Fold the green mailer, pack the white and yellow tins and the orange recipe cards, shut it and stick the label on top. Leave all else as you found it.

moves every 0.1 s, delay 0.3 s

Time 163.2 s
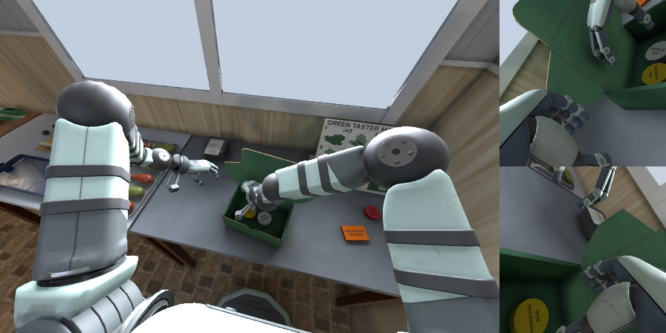C550 R499645333498600505462495592074t513496605i518582605m503582606r489583602e555547291 L460638351513599506413514454045t513489604i518433605m503432605r489432602e443539309

R501500498
R502500499
R502500499
hold
hold
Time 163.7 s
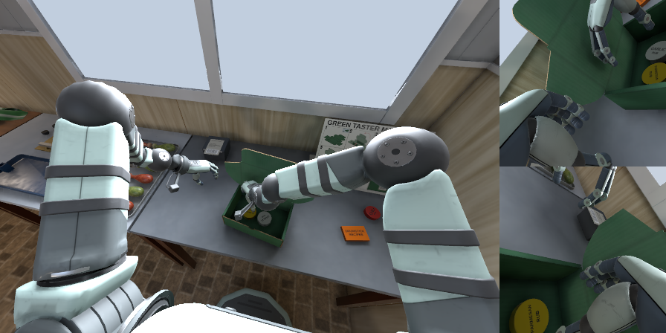C550 R499645333498600505462495592074t513496605i518582605m503582606r489583602e555547291 L460638351513599506413514454045t513489604i518433605m503432605r489432602e443539309

R520499489500501500500t500497500i499503500m500503500r500503500
R540498480
R549497477500502500500
R548497476500502500500
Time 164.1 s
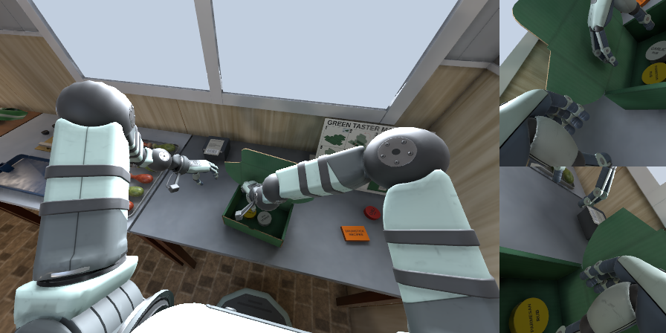C550 R500645332498600505462495592074t513496605i518582605m503582606r489583602e555547291 L460638351513599506413514454045t513489604i518433605m503432605r489432602e443539308

R547498476500502500500
R545498477500502500500e545498483
R546498477500502500500e549501478
R548498477499502500500e550502472
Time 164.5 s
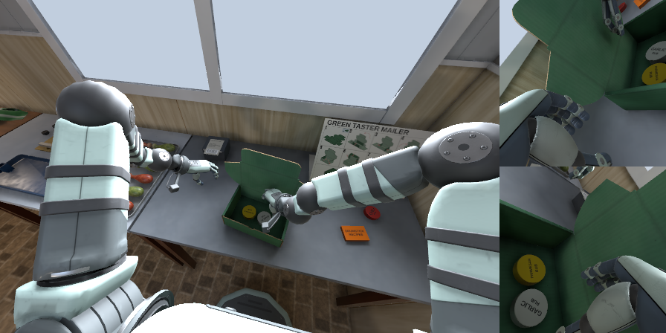C550 R520644323498600505465494593080t513493604i517585605m503585606r489585602e570542287 L460638351513599506413514454045t513489604i518433605m503432605r489432602e442539309

R548498477499502500500e551504467
R546498477500502500500e550507461
R547499479500502500500e549510454
R547500482500503500500e544513449
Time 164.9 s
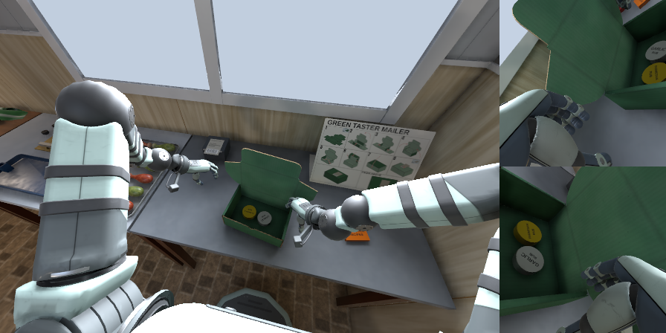C550 R541643314498600505468495594080t513493604i517585605m503585606r489585602e591541277 L460638351513599506413514454045t513489604i518433605m503432605r489432602e442539308

R548501488500504500500e537515448
R549504494500504500500e528517453
R550506501499505499500e521516461
R548508507499506499500e514514472
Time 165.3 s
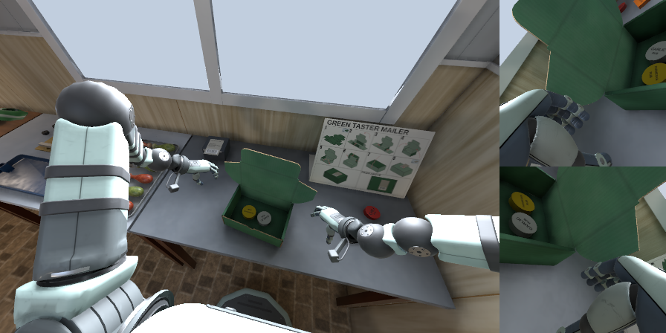C550 R561643306498600506472494596080t513493604i517585605m503585606r489585602e612545256 L460638351513599506413514454045t513489604i518433605m503432605r489432602e442539309

R548510511500508500500e507512485
R547511512500510500500e505510492
R543513512500513499500
R538515509500514499500
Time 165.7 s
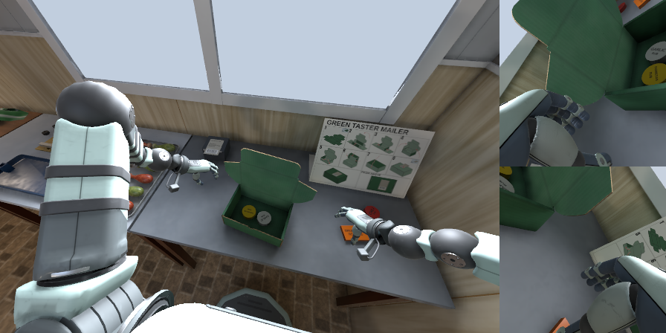C550 R583646308499600505480495598080t513493604i517585605m503585606r489585602e622553239 L460638351512599506413514454045t513489604i518433605m503432605r489432602e442540309

R522509505500510499500
R506502501
hold
hold
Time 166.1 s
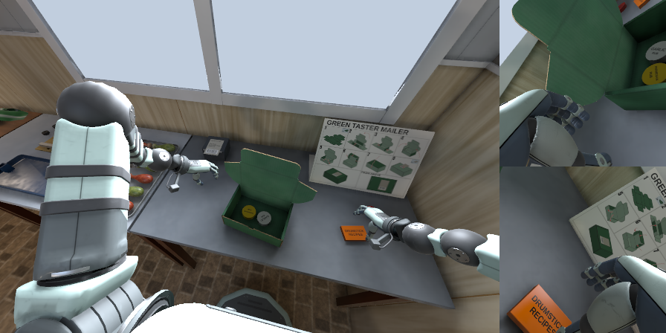C550 R601652313500600505498495600080t513493604i517585605m503585606r489585602e624557237 L460638351512599506413514454045t513489604i518433605m503432605r489432602e442540309

hold
hold
R499499500
R498499500
R498499500
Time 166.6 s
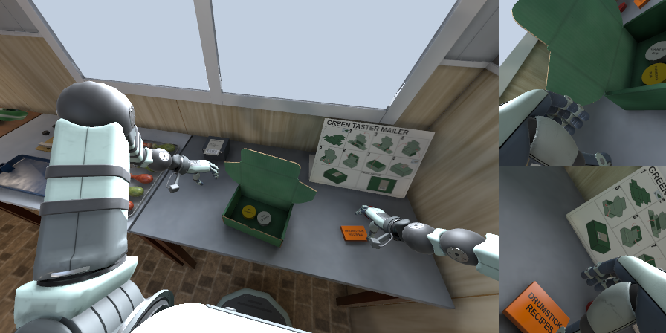C550 R602652313501600505499495600080t513493604i517585605m503585606r489585602e624558237 L460638351512599506413514454045t513489604i518433605m503432605r489432602e442540309

hold
hold
hold
R502517499501501501500t500503501i500499500r500499500
